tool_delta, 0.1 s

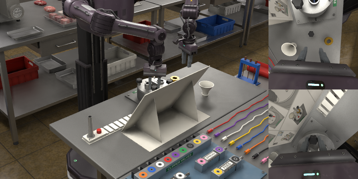R 113 903 1655, 0 100 0, -99 0 11, 30. L 295 860 1852, 0 100 -1, -46 1 89, 41. Base. Camera 1013, 1 49 87, 100 -1 0

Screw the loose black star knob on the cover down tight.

R501500499500500557470 L500500500500500500500 B500500500
